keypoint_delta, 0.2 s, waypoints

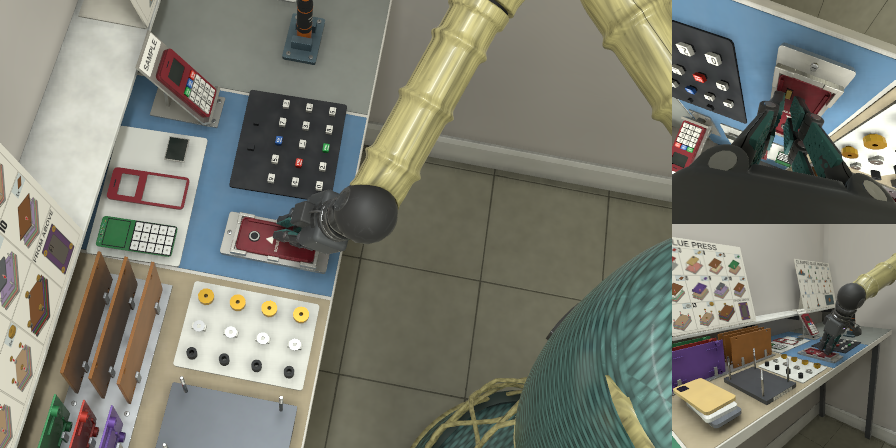R 6 1406 626, -42 87 25, -23 17 -96, 12. Base. Camera 2245, 5 91 41, 100 -5 0

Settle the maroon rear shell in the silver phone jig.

R500496500501500505499501496 B500500500
